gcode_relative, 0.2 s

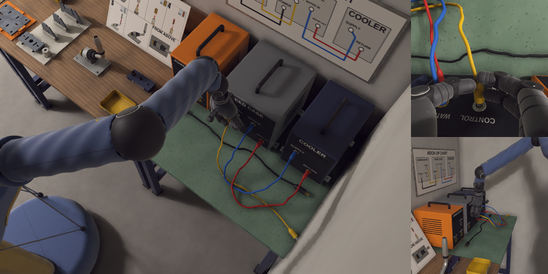R 563 -849 952, 6 -19 -98, 48 87 -13, 5, tips 0 -17 159, 15 4 161, -15 17 161. Base. Camera -155 -974 2281, 43 13 -90, 28 -96 -1

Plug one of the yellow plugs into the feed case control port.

G91 G1 X2.5 Y-2.2 Z-2.0 A0.0 B0.0 C0.0 S0.0
